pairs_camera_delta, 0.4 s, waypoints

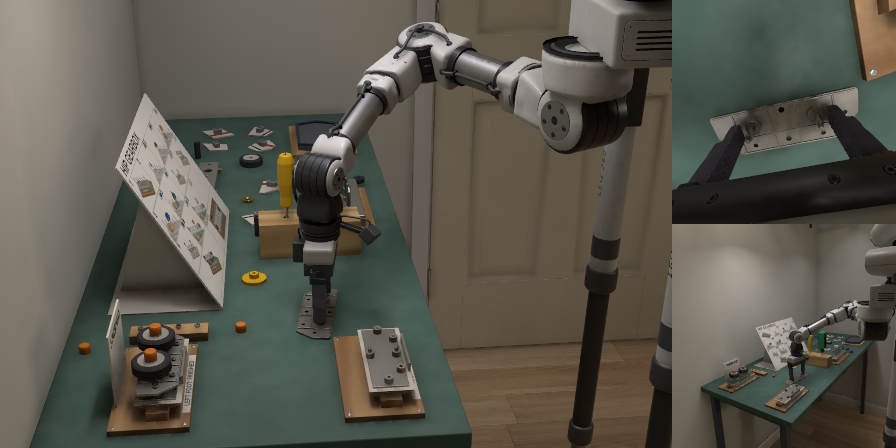R -23 128 1561, 2 91 40, -7 40 -91, 92. Base. Camera 781, -1 -91 -41

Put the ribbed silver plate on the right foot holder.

position x=+0 y=-4 z=-2 grip=-24 | base forward=+0 left=+0 turn_left=+0.0
